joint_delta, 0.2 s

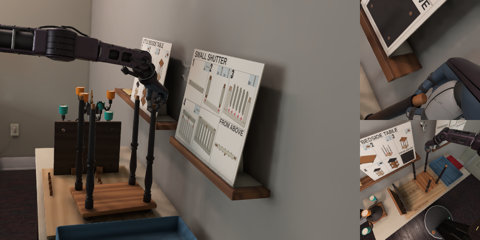R joints 91 27 -102 50 101 -45 -6, 690 -151 414, -1 -1 -100, 89 46 -1, 6, tips 12 27 104, 13 53 105, 5 37 59, -9 34 53, -17 33 48. Torso joints 900. Base. Camera 271 -1473 707, 36 91 -23, 93 -35 9

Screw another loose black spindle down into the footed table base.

R560487375589327516952494t502512497i501489496m500500498r500500498l501500499
